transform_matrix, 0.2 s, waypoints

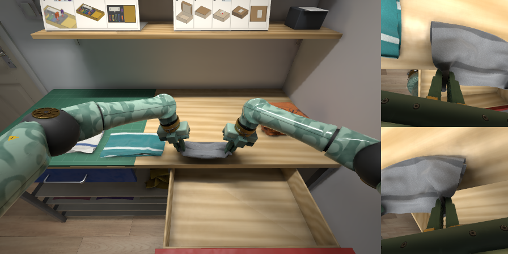R 560 -152 861, 2 25 -97, -8 -97 -25, 6. L 574 39 858, -3 -24 -97, -8 -97 24, 11. Base. Head 0 43. Camera 153 0 1370, 73 0 -68, 0 -100 0
right matrix: 0.996 -0.084 0.022 0.560 -0.087 -0.966 0.245 -0.152 0.001 -0.246 -0.969 0.861; gripper: 0.006
left matrix: 0.996 -0.083 -0.033 0.574 -0.089 -0.967 -0.237 0.039 -0.012 0.239 -0.971 0.858; gripper: 0.011
base: 0.000 0.000 0.000
head: 0.001 0.750

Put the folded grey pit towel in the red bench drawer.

right matrix: 0.996 -0.087 0.023 0.560 -0.089 -0.966 0.242 -0.152 0.001 -0.243 -0.970 0.876
left matrix: 0.995 -0.096 -0.032 0.569 -0.101 -0.967 -0.235 0.039 -0.008 0.237 -0.971 0.873; gripper: 0.009
head: 0.006 0.763
